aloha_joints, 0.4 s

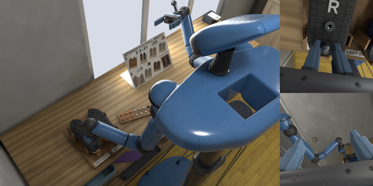R joints 17 47 80 117 -110 148, 565 -167 1445, -26 96 13, 93 29 -24, 94. L joints 38 3 101 0 -105 148, 373 448 933, 0 0 -100, 11 -99 0, 26. Torso joints 809. Base. Camera -356 683 2388, 49 -38 -79, -57 -82 4
[0.669, 0.057, 1.766, -0.001, -1.824, 2.581, 0.28, 0.294, 0.827, 1.393, 2.036, -1.921, 2.588, 1.00, 0.809, 0.000, 0.000, 0.000]

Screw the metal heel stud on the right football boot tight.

[0.669, 0.056, 1.767, -0.001, -1.824, 2.580, 0.13, 0.294, 0.827, 1.393, 2.036, -1.921, 2.588, 1.00, 0.809, 0.000, 0.000, -0.001]
